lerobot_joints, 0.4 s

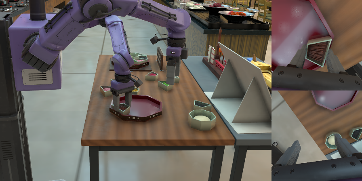R joints 143 28 29 88 115 85 -149, 550 -250 1028, 0 0 -100, 50 87 0, 94. L joints 104 -2 65 94 82 77 6, 381 -95 844, 0 0 -100, -88 -47 0, 54. Torso joints 714. Base. Camera 175 -1286 1413, 20 90 -38, 98 -20 3
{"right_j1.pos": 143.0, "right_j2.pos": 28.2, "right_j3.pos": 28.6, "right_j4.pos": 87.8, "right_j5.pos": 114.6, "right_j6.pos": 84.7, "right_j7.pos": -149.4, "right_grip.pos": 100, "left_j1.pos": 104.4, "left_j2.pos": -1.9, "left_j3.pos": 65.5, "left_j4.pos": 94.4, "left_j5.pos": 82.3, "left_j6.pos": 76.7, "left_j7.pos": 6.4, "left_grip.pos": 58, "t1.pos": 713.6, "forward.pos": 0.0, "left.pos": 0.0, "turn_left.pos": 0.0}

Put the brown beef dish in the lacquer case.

{"right_j1.pos": 143.2, "right_j2.pos": 28.4, "right_j3.pos": 28.3, "right_j4.pos": 87.8, "right_j5.pos": 114.6, "right_j6.pos": 84.6, "right_j7.pos": -148.7, "right_grip.pos": 100, "left_j1.pos": 104.7, "left_j2.pos": -1.9, "left_j3.pos": 65.7, "left_j4.pos": 94.5, "left_j5.pos": 82.5, "left_j6.pos": 76.9, "left_j7.pos": 6.3, "left_grip.pos": 77, "t1.pos": 713.7, "forward.pos": 0.0, "left.pos": 0.0, "turn_left.pos": 0.0}
